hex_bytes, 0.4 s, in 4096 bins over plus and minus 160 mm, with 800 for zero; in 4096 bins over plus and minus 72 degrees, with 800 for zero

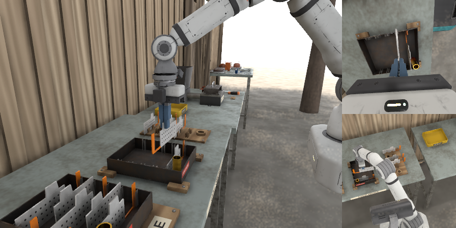R -18 227 671, 1 100 0, 91 0 -41, 2. Base. Camera 372, 0 28 96, 100 0 0

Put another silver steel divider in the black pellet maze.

7BC8248A980080379FFFF800800800
